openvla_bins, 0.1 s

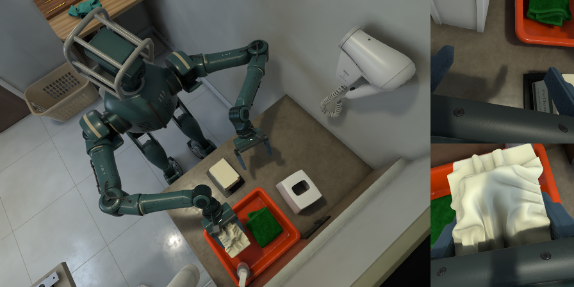R 60 336 830, 50 78 38, -81 58 -14, 80. L 168 66 931, 39 82 41, -88 46 -10, 110. Base. Camera 1047, -11 -37 -92

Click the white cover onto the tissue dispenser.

128 128 128 128 128 128 179 148 127 126 126 131 134 255 128 128 128
